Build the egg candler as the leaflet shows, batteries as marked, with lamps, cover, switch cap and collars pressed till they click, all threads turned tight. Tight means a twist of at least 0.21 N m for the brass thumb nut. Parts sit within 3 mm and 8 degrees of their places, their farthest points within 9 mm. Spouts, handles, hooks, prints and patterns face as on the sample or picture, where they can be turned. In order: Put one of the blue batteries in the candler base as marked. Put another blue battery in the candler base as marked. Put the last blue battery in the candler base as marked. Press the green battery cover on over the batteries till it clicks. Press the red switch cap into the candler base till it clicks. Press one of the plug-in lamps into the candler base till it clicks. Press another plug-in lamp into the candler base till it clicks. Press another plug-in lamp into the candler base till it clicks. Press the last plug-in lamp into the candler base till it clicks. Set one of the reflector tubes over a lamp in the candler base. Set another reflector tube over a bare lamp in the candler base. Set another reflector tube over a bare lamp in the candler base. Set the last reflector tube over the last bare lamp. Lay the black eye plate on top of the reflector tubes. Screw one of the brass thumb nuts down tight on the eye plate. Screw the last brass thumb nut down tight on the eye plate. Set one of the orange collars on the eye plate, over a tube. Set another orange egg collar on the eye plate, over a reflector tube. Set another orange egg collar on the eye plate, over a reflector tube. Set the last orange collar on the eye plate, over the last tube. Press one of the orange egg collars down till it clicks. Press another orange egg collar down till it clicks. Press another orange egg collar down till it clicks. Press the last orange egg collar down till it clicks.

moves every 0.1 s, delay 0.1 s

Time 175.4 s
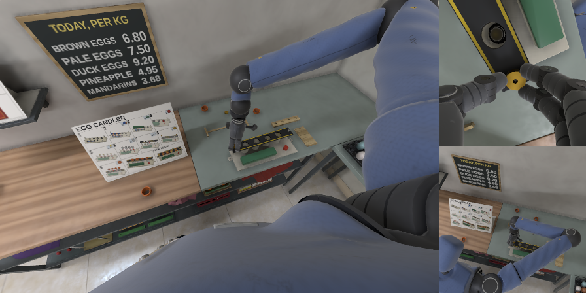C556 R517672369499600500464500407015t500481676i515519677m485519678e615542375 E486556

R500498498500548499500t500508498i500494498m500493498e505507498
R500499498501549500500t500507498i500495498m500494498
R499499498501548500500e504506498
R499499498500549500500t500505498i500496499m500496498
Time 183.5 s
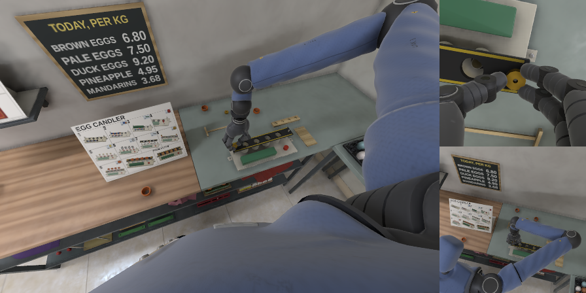C556 R518671369499600500404499473015t500481676i515519677m485518677e617545375 E486556

R498499497500549500500t500505498i500497499m500497499
R498499497500549500500m500498499
R498499498500548500500t500505498e502504499
R498499498500548500500t500506498
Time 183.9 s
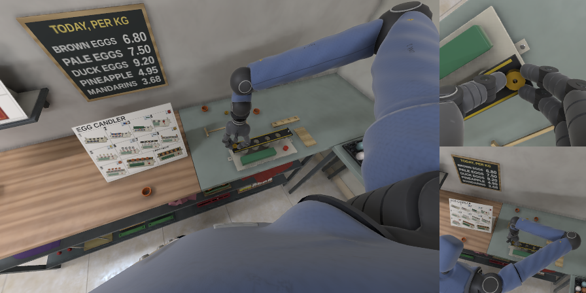C556 R518673368500600500406500534016t500480676i515519677m485518677e617548374 E486556

R497498498500549500500t500507498i500496499m500496499
R498499498500545500500t500509496i500494498m500495498e503505499
R498499498501535500500
R498498498501523500500t500509497
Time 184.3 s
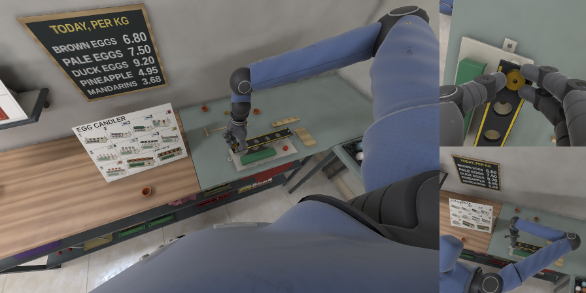C556 R517672368500600500449500586016t500481676i515519677m485518677e617549374 E486556

R498498499500511500500t500510497m500494498
Ri500493498m500493498
hold
Ri500494498m500494498
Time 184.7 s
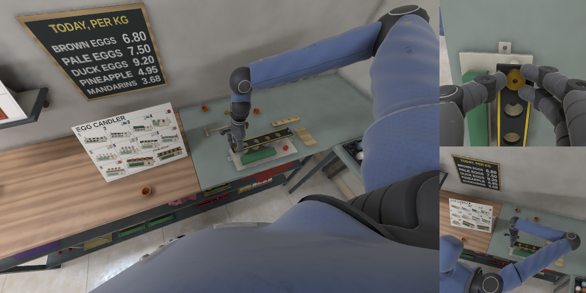C556 R517672368500600500469500595015t500481676i515518677m485518677e617549374 E486556

Rt500506498i500497499m500497499
R499499499500498500500t500501500i500499500m500499500
R499499499500494500500t500499500i500501500m500501500
R499499499500486500500t500498500i500503500m500503500
R499499499500475500500t500497500i500504500m500504500
R500499499500463500500t500495500i500505500m500506500e502496499
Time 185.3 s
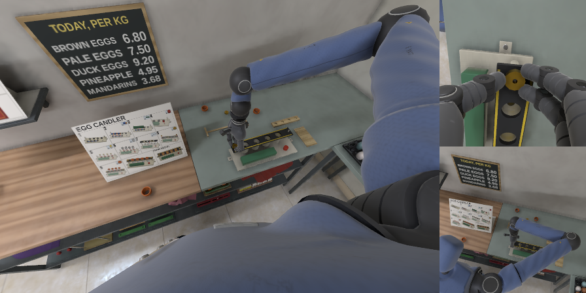C556 R517672368500600500461500592019t500479677i515520678m485520678e618549374 E486556

R500499500500455500500t500494499m500506500
R500498500500452500500m500503500e502495499
R500498500500452500500t500498500
R500498500500452500500i500501500e502496499
